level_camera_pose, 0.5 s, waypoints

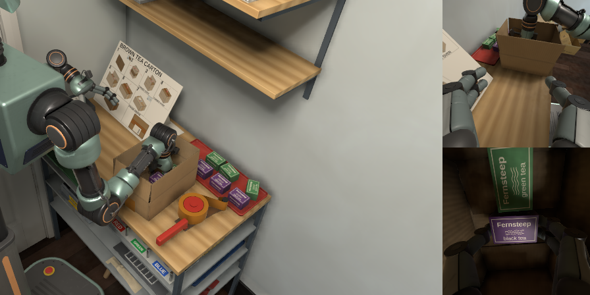R -45 1138 1033, 2 100 3, 79 0 -61, 67, tips 0 -45 145, 12 39 147, -12 39 147. L -282 955 1195, 78 50 -38, -44 0 -90, 99, tips 0 59 146, 12 -58 147, -12 -58 147. Base. Camera 1178, 11 67 74, 99 -16 0
R489785508502600503579500439067t500500500i500500500m500500500 L430739549578550462456500410099t500500500i500500500m500500500 B500500500

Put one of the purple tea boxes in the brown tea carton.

R489784508502600503579500439088t500491500i500513500m500512500 L430739549578550462456500410100t500501500
